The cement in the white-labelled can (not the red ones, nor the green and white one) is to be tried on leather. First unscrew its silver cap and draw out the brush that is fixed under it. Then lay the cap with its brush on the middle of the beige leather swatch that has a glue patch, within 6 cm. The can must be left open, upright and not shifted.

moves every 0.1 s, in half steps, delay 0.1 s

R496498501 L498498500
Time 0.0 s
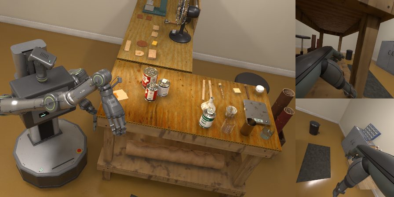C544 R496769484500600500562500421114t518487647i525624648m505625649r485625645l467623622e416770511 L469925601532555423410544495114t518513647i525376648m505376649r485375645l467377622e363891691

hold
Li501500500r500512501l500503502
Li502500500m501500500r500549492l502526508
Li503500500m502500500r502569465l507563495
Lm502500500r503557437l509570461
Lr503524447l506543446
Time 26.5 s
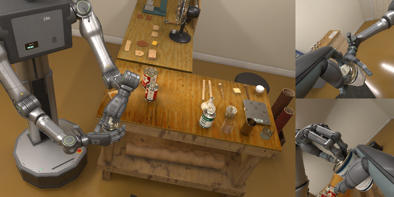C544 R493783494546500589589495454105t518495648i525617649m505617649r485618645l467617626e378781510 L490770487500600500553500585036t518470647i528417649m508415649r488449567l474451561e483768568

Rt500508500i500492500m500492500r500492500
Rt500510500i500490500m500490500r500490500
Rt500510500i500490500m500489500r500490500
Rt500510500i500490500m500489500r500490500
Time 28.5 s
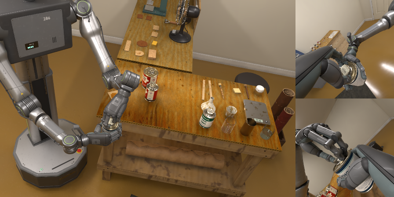C544 R493782494546500589589495454052t520518647i524592647m505584647r485590645l467608629e378781510 L490770487500600500553500585036t519470648i528417649m508415649r488449567l474451561e483768568

L498496511500458500500
Rt501542490l500496501 L499496513500452498500
L498496511500448498500
L497496507500450498500t511453479i497524492m498530487
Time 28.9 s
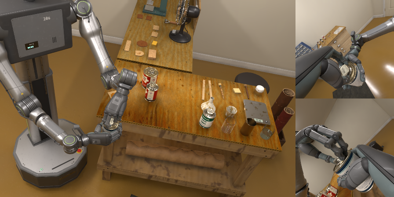C544 R494782495545500589589495455052t518519647i524592647m505585648r485590645l468605630e378781510 L490770488500600500537500593036t513470647i529417649m509414649r488449567l474451561e480771570

L499496504500462498500t515453479m497531486
hold
Ri500475497m501492497 Lt518453480
hold
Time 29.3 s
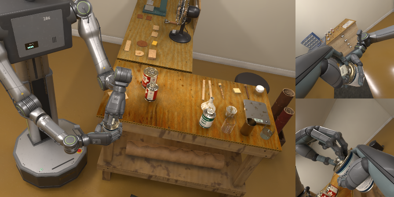C544 R494782495544500590590496456052t518519647i524593647m504585648r485590645l468605630e379780510 L489770489500600499516501599034t513469647i530420648m508413649r488449567l474451561e476774570

L503496503502496500500
Ri500471495
Lt514453479m498532486
hold
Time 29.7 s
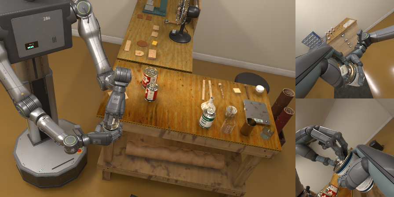C544 R494782495544501590590496456052t518519647i525594648m505585648r485590645l468605630e379780509 L489770489500600499516501599034t514468647i530420648m508413649r488449567l474451561e475774570

Ri500474496l499497501 L507496505500494498500
L509496504500490498500
L511498504500484498500
L512498506502478498500
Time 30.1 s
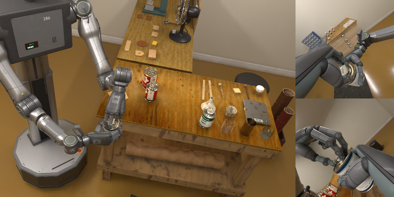C544 R494782495544501590590496456052t518519647i525593648m505585648r485590645l468606630e379780509 L489770489500600499515501599034t516468647i530420648m506413649r488449567l474451561e476774570

L510498506502470500500
L509496504502468498500t513454478m500532485
L507498505502472498500
hold
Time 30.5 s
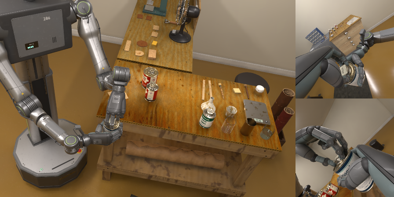C544 R494782495543501590590497457052t519520647i525594648m505585648r485590645l468606630e380780509 L490770489499600499505501600034t515468647i531420648m506412649r488449567l474451561e474775570

hold
Rl499498501 Lt515454479i494522492m499533485
hold
hold
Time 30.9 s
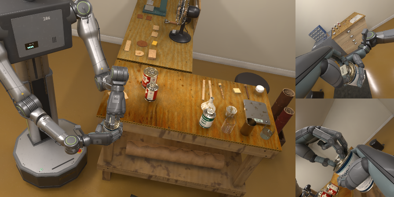C544 R494782495542501591591497458052t519520646i525594648m505585648r485590645l468607629e380779508 L490770489500600500500500600034t515468647i531420648m507412649r488449567l474451561e472776569

Rt500540490m500493497l500497501 L510498506500486498500
L512498506500480498500
L512498508500472498500t516453479
L510498508502468498500
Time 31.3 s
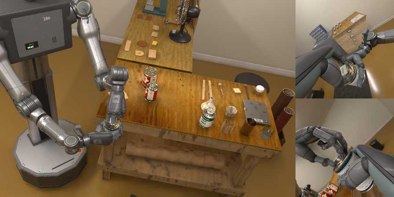C544 R494782495542501591591497458052t519520646i525594648m505585648r485590645l468609629e380779508 L490770489500600499497501600034t516468647i530420648m508412649r488449567l474451561e472776569

Rt499539491
L506498507502480498500t511454479i494525492
Ri500472496m501492497 Lt502457480i495528490
L501498506t492460482i496530490m501527487
